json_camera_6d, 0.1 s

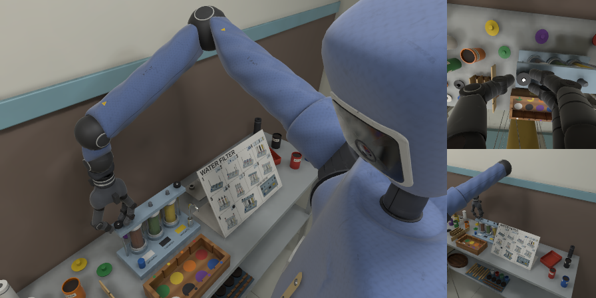R -350 242 952, -2 82 58, 62 -44 65, 27, tips 0 -25 176, 15 24 178, -15 25 178. Base. Camera 1822, 2 -81 -58
{"arm": {"position": [-0.350, 0.242, 0.952], "rotation": [-0.783, -0.371, 0.500, 0.622, -0.442, 0.646], "gripper": 0.027, "thumb": [0.000, -0.025, 0.176], "index": [0.015, 0.024, 0.178], "middle": [-0.015, 0.025, 0.178]}, "base": [0.000, 0.000, 0.000]}

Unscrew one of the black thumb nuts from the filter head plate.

{"arm": {"position": [-0.350, 0.241, 0.955], "rotation": [-0.462, -0.520, 0.719, 0.887, -0.253, 0.387], "gripper": 0.028, "thumb": [0.000, -0.026, 0.177], "index": [0.015, 0.024, 0.178], "middle": [-0.015, 0.025, 0.178]}, "base": [0.000, 0.000, 0.000]}
